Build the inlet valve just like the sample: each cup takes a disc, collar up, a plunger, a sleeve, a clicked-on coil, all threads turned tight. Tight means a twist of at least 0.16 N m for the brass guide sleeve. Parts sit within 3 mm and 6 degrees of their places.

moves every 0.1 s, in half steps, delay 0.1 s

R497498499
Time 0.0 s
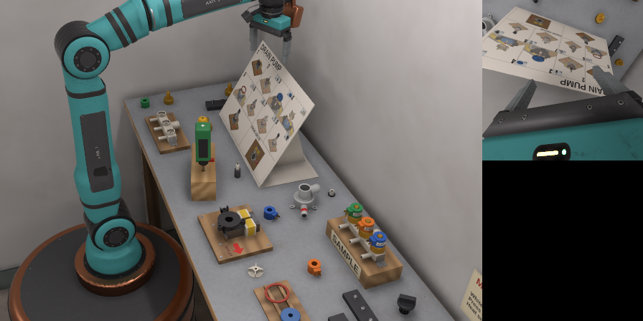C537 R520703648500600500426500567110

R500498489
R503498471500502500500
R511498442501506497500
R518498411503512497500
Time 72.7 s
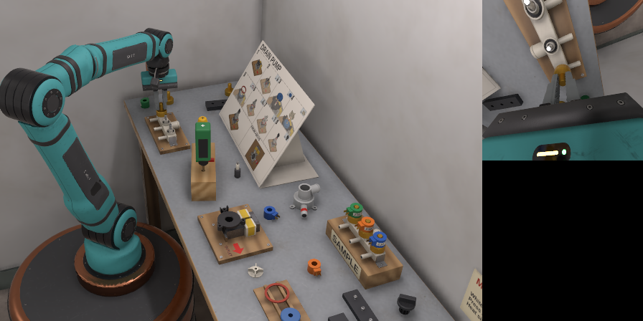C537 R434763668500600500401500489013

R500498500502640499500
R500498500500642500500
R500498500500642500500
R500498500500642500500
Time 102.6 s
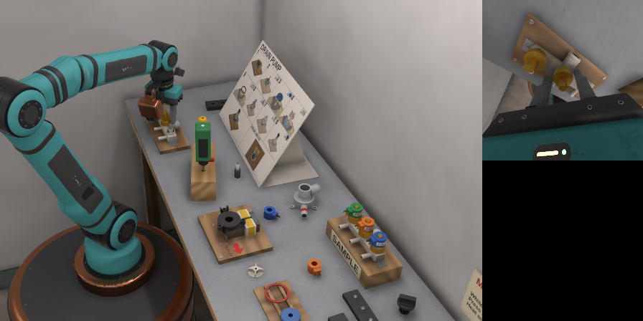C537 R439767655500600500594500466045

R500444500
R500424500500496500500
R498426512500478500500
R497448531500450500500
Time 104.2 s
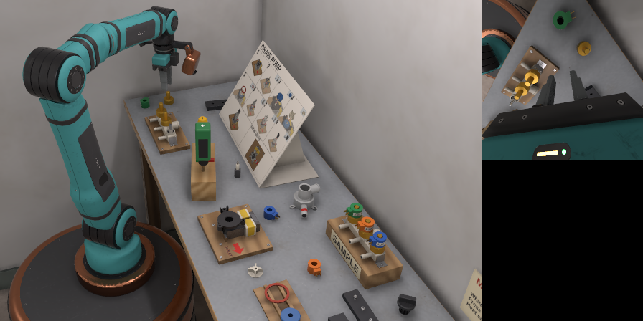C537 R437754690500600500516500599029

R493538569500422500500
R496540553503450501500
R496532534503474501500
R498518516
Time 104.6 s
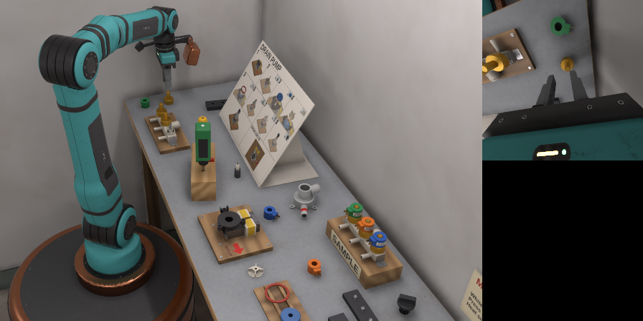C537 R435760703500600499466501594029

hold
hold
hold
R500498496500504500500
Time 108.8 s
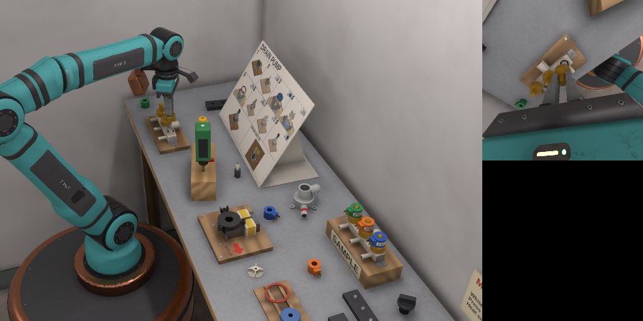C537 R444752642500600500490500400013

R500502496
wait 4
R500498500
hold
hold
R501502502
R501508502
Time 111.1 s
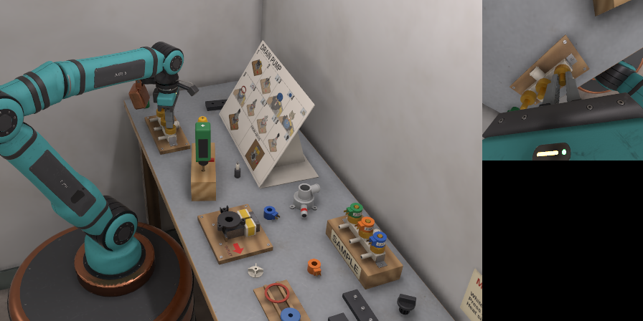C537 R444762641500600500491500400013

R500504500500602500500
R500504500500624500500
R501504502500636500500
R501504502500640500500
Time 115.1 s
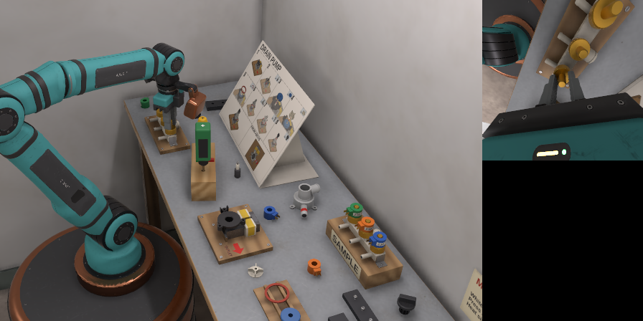C537 R444763642500600500532501595022

R499498498502360499500
R500498500500360500500
R500498500500360500500
R500498500500360500500
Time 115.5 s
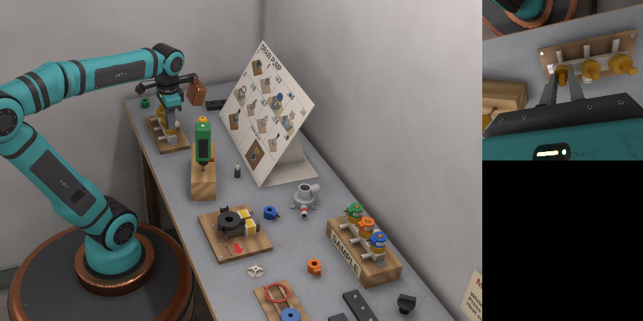C537 R444763642500600500451500587022

R500498500500358500500
R500498500500358500500
R500498500500358500500
R499498498500360500500
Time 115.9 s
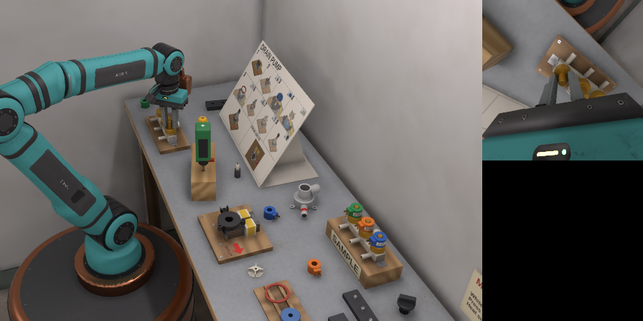C537 R444763642500600500402500522022

R499498498500360500500
R499498498500360500500
R500498500500360500500
R500498500500360500500
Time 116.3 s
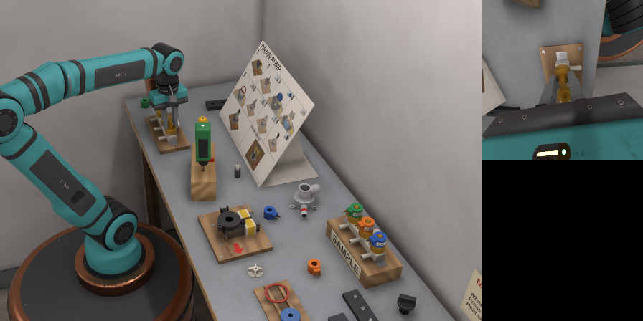C537 R444763642500600500418500442022

R500498500498360501500
R500498500498358501500
R500498500498360501500
R500498500500368500500
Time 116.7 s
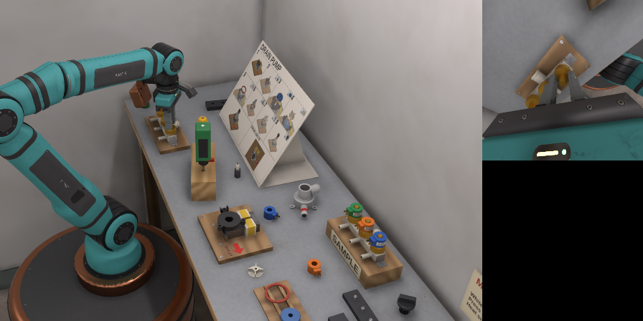C537 R444763642500600500488500401022

R500498500500384500478
R500498500500418500500
hold
R498500501500484500500
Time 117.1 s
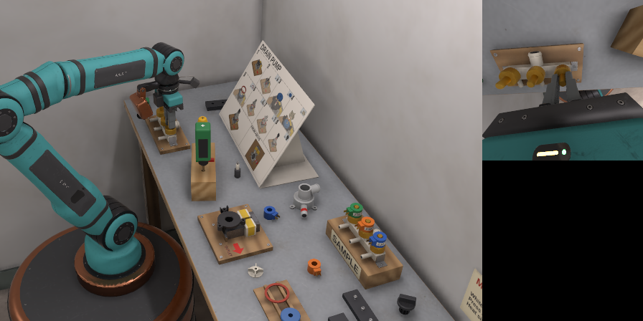C537 R444763642500600500555500416013

hold
hold
hold
R500500500500534500500
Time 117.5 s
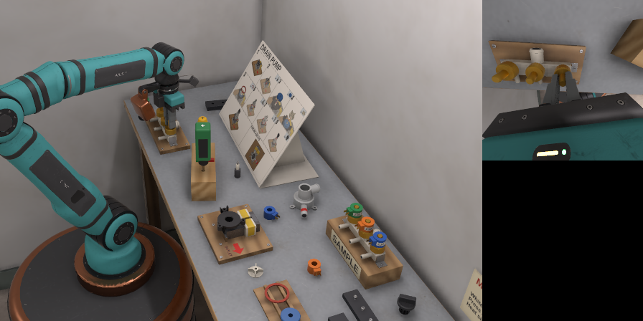C537 R444763642500600500561500421013

R500500500500570500500
R500500500500608500500
R498500501500626500500
R498500501500636500500
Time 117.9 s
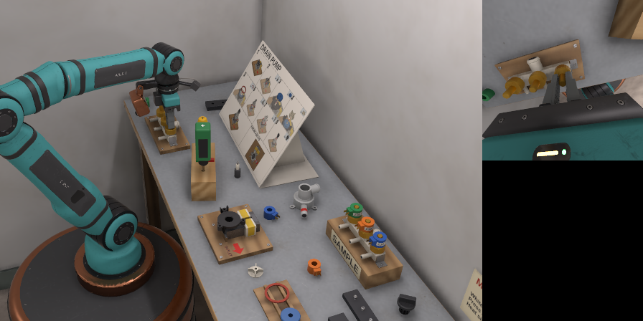C537 R444763642500600500522500403013

R498500501500640500500
R498500501500640500500
R498500501500640500500
R498500501502640499500
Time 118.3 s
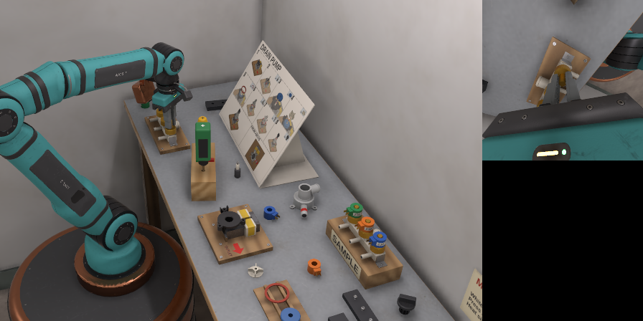C537 R444763641500600500444500417013

R499500503502642499500
R499500503502642499500
R499500503502642499500
R499500503502640499500
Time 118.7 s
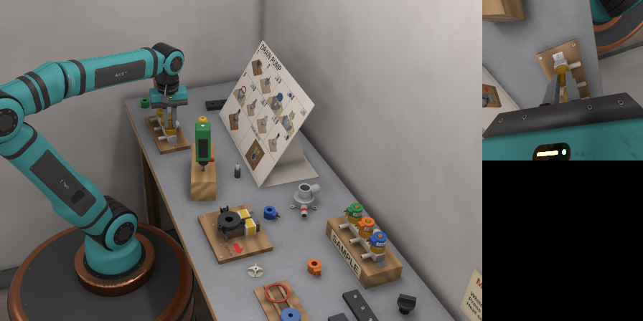C537 R444763641500600499401500486013

R501500502502640499500
R501500502502640499500
R501500502502642499500
R501500502502642499500
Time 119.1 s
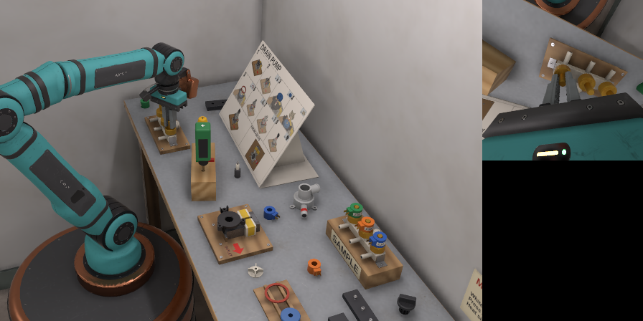C537 R444763641500600500430500572013

R501500502499642498500
R501500502499640498500
R501500502499640498500
R501500502499640498500
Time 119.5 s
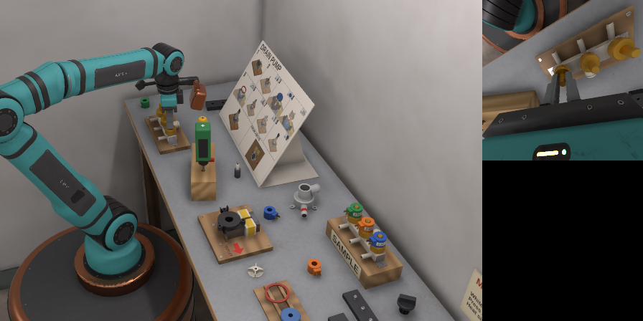C537 R444763641500600500496500600013

R503498501500642500500
R502498499500642500500
R502498499499642498500
R502498499499640498500
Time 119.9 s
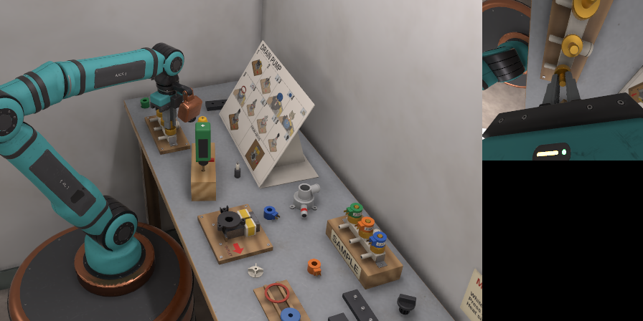C537 R444763642500600500572500570013

R500498500500640500500
R500498500500640500500
R500498500500632500500
R500498500500616500510
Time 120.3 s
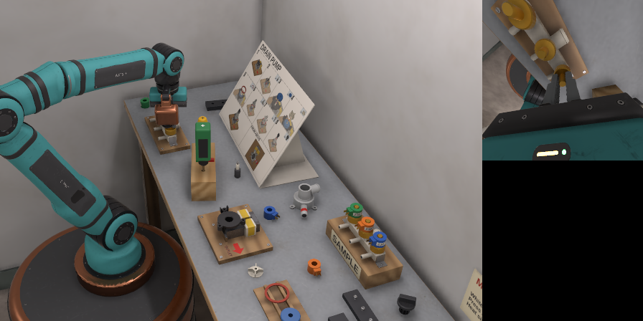C537 R444763642500600500600500494013

R500498500500582500509
R500498500500544500500
hold
R499500498500500500500
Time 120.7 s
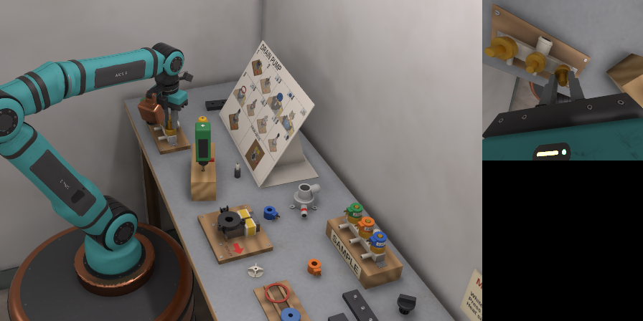C537 R444763642500600500587500451022

R499500498500474500500
R499500498500440500500
R500498500500404500500
R500498500500382500500
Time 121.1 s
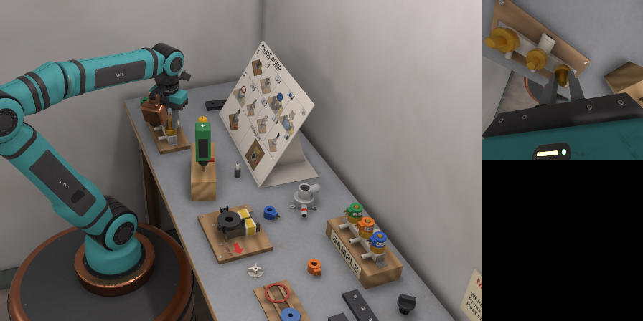C537 R444763642500600500595500469022

R500498500500370500500
R500498500500364500500
R500498500500370500500
R499498498499382498478
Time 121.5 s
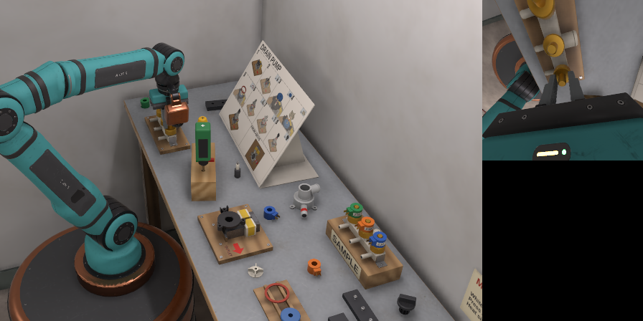C537 R444763642500600500590500543022

R497500499499414498500
R497500499500450500500
hold
hold
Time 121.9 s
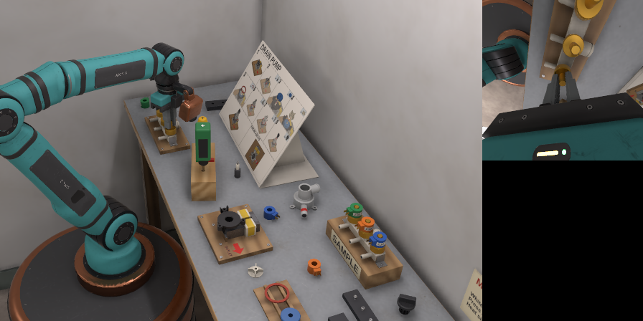C537 R444763641500600500560500580013

R500500500500520500500
R500500500500554500500
R500500500500590500500
R500500500500614500500
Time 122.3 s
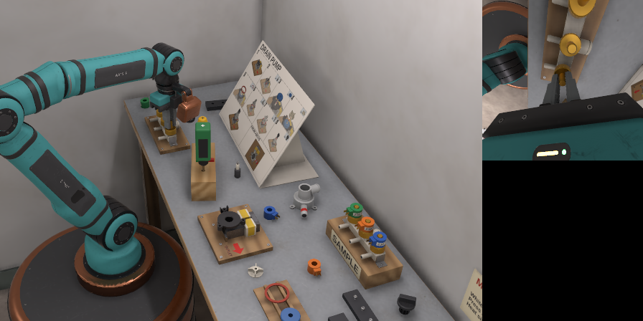C537 R444763641500600500573500569013

R500500500500628500500
R500500500500634500500
R500500500500632500500
R500500500502620499500
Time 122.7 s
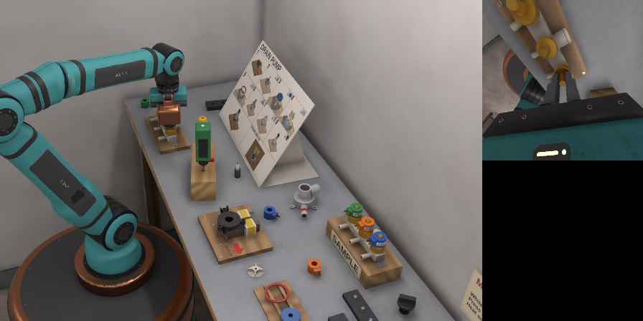C537 R444763641500600500600500501013

R500500500500596500532
R500500500500558500500
hold
hold
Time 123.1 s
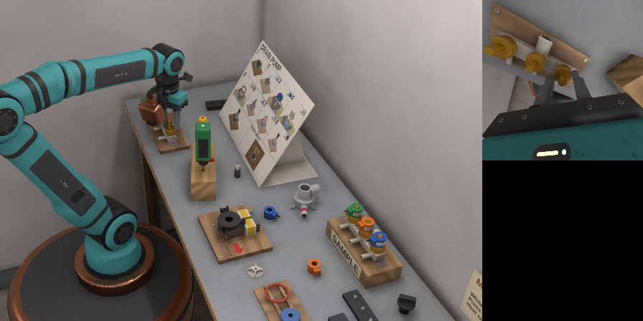C537 R444763642500600500587500451044

hold
hold
R500500500500488500500
R500502500500462500500
R500504500500432500500
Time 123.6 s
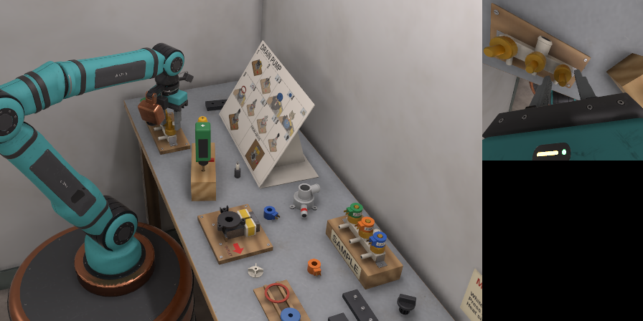C537 R444763642500600500588500453045

R500508500500406500500
R500510500500392500500
R500510500500386500500
R497510499500384500500
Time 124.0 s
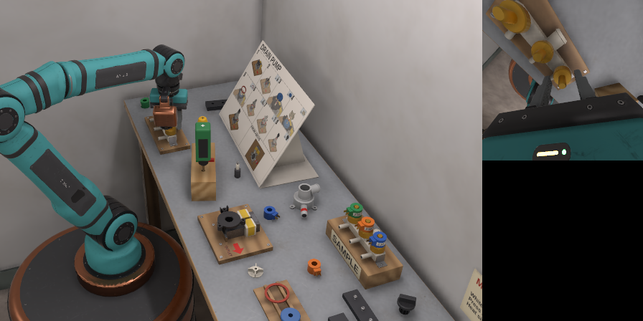C537 R444765642500600500600500506045

R497508499502382499500
R499508498502388499500
R500508500502400499500
R500506500499422498500
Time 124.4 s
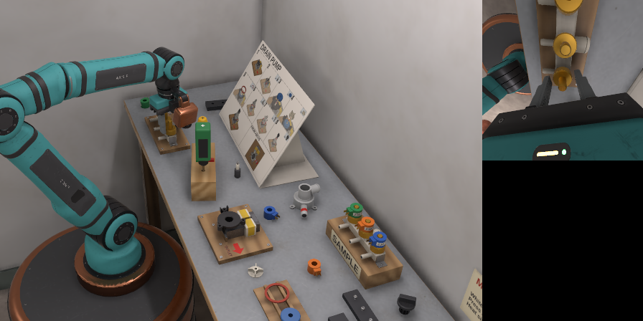C537 R444767642500600500574500567045

R500504500499454498500
hold
R499500498500494500500
hold
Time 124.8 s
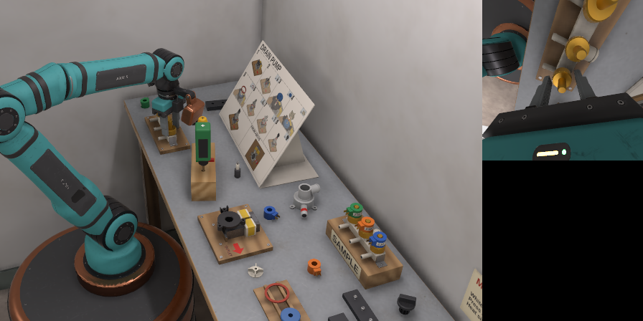C537 R444768642500600500553500585045

hold
R500498500500500500460
R500498500500500500460
R500498500500500500465
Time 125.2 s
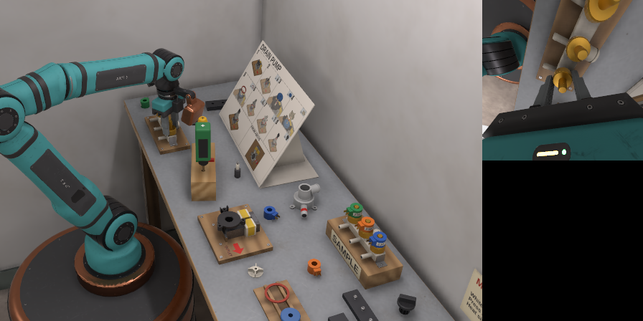C537 R444768641500600500552500585035

hold
R500498500500504500500
R500498500500520500500
R500498500500544500500
R500498500500566500500
R500498500500582500500
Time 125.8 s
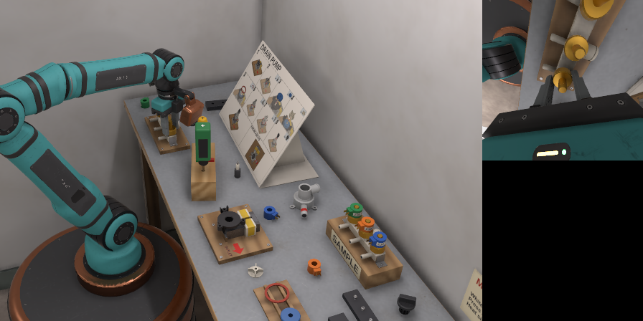C537 R444768641500600500561500579035

R500498500500590500500
R500498500500594500500
R500498500500596500500
R500498500502596499500
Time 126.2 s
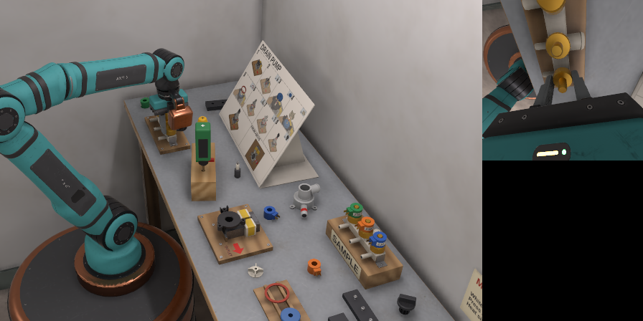C537 R444768641500600500592500540035

R500498500502598499500
R500498500500596500500
R500498500500590500500
R500498500500578500500
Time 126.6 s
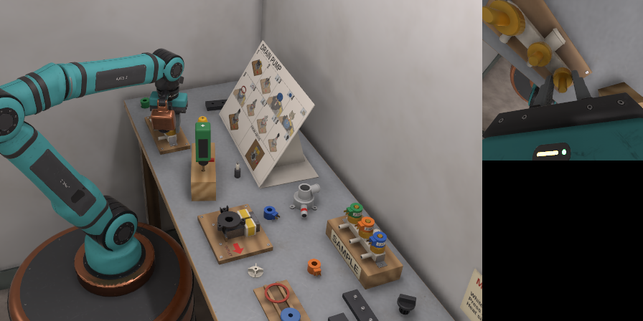C537 R444768642500600500599500485035

R500498500500554500500
hold
hold
hold
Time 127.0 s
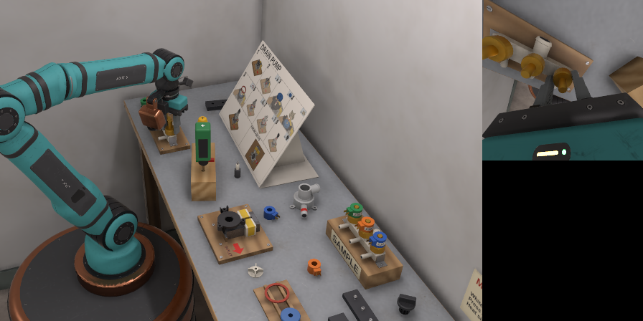C537 R444768642500600500588500452035

hold
R500498500500502500510
hold
hold
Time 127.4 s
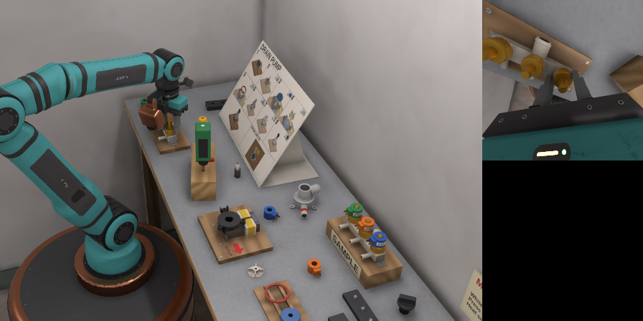C537 R444768642500600500587500451045

hold
R499496498
R499480498
R499458498
R500430500
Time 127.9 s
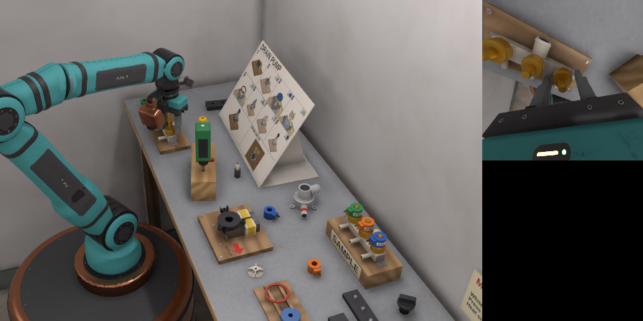C537 R444767642500600500587500451045

R506408498500496500500
R535402484498488501500
R573410467496478501500
R604422452494468502500
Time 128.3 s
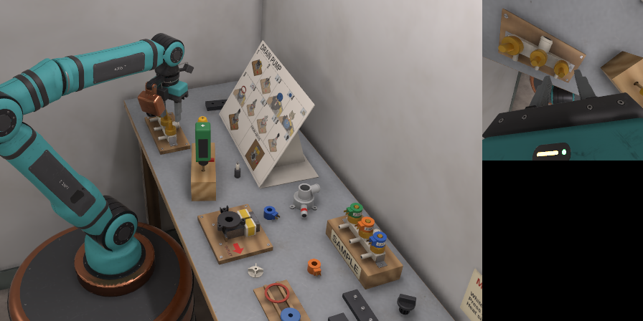C537 R446753641500600500588500453045

R623432442493462503500
R632442432492460501500
R637450422492460501500
R636460409494462500500
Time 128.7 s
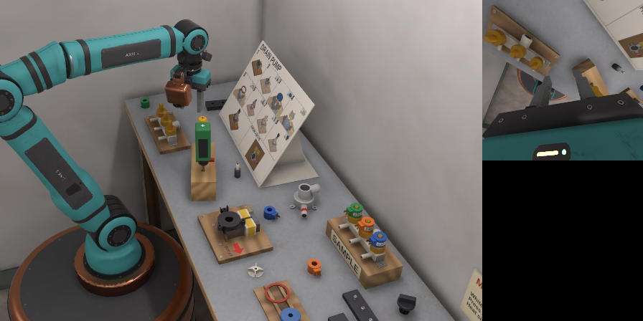C537 R464741632498600497596501471045

R631468398496464500500
R624480386495468498500
R618490375497470497500
R608500366497474499500
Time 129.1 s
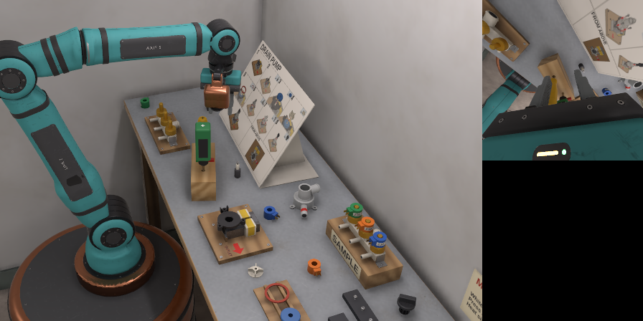C537 R487735616499600495600501493045

R599510361499478498500
R588518355499480498500
R582524351499482498500
R576528347499484498500
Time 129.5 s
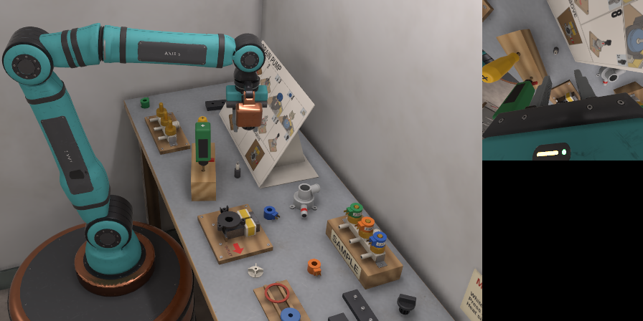C537 R505736594500600495600501507045

R572530346502486499500
R568532346502488499500
R568534348502488499500
R568536348500486500500
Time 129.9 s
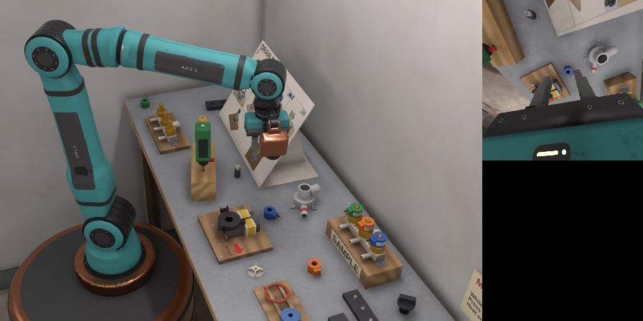C537 R518741568500600497599500515045

R570536347500486500500
R568538348500486500500
R569540350502486499500
R568548352502486499500
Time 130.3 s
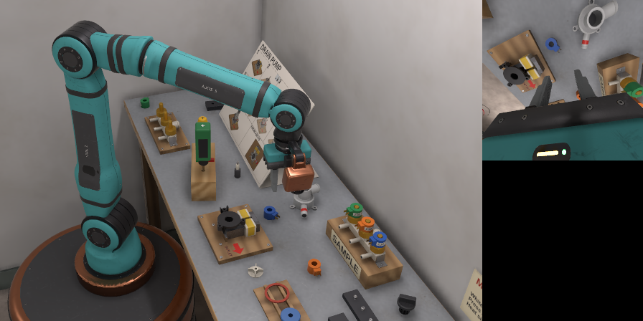C537 R530747543500600498597500523045

R565556356502488499500
R558566369500488500500
R549574390500490500500
R535574419
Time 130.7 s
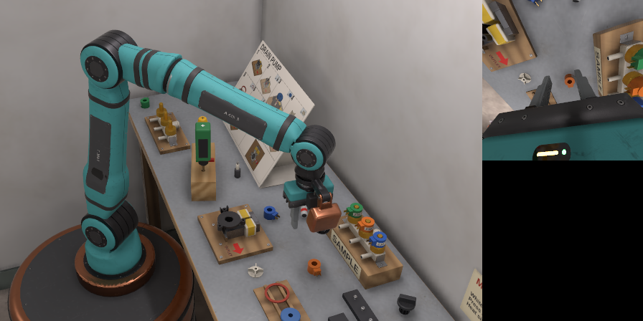C537 R541756518500600500595500531045

R523564445
R512544470
R505522485
hold
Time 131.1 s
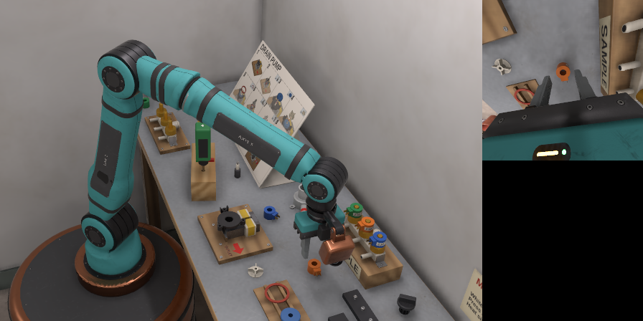C537 R546767507500600500594500533045

hold
R497502499
R497516499500506500500
R497534499500510500500
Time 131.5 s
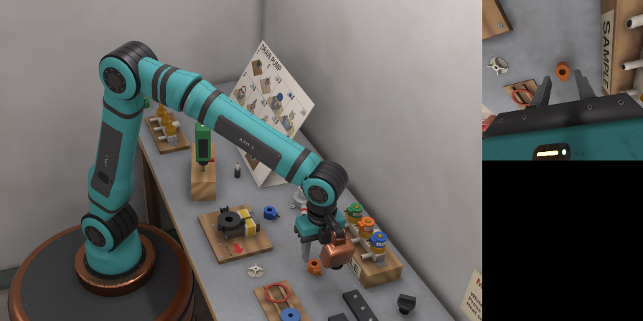C537 R547769507500600500594500533045

R497544499
R497544499
R497532499
R498522501
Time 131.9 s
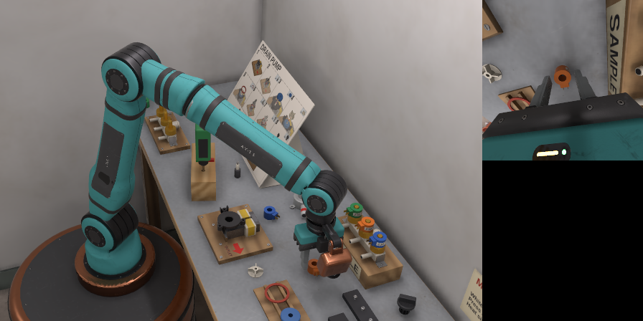C537 R547776506500600500596500529045

hold
R498502501
hold
R497496499500502500460
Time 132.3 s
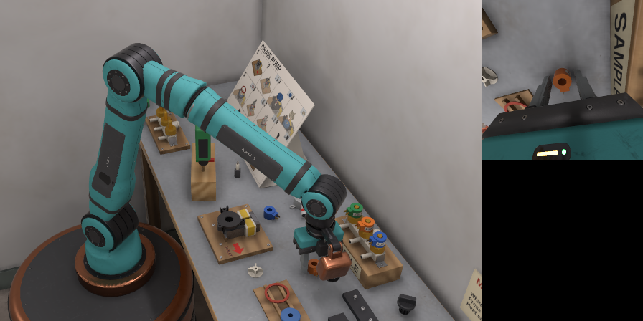C537 R547778506500600500596500529045

R497496499500502500460
R497496499500500500467
hold
hold
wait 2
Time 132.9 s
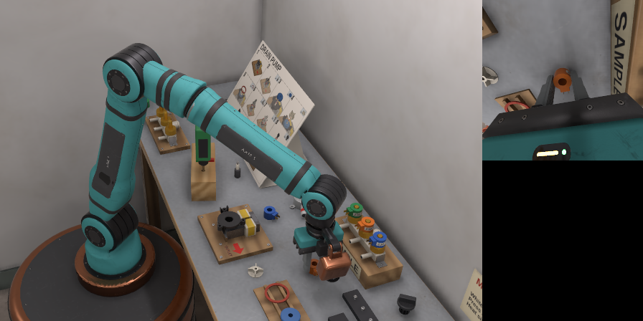C537 R546778506499600500596501529031

hold
hold
hold
R496496501
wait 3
R496478500
R493456505499496498500
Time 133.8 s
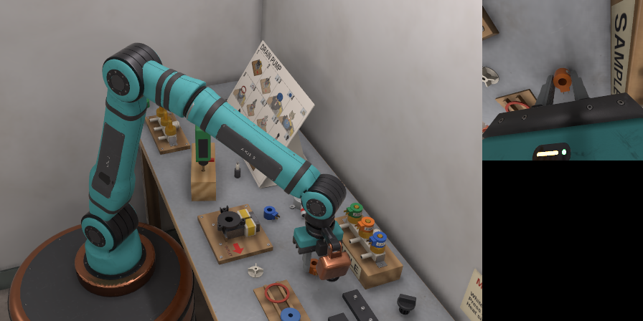C537 R546778507499600500596501529031

R485424521499480498500
R475402540500458500500
R460396568500432500500
R447402588500414500500
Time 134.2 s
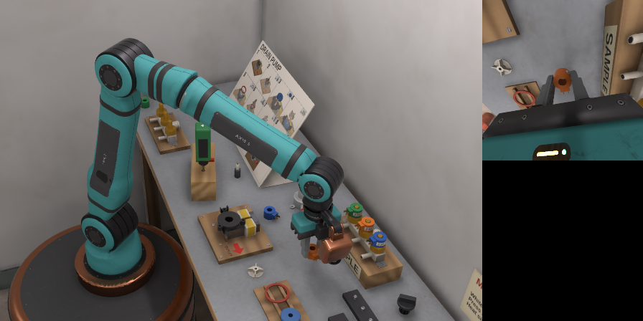C537 R544766511500600499590500543031

R438416604499402498500
R432430611499396498500
R430444616499392498500
R429454619500392500500
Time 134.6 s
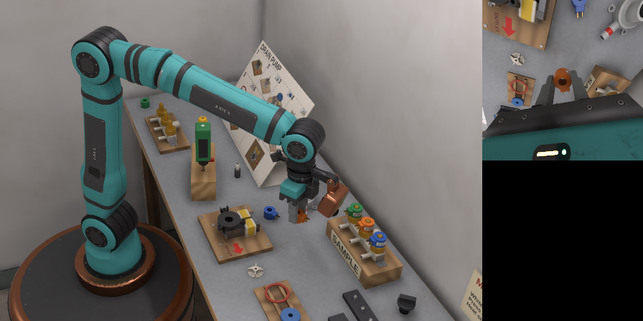C537 R534752528501600499552501585031

R428462621502392499500
R429468623502392499500
R428474626502392499500
R431478629502392499500
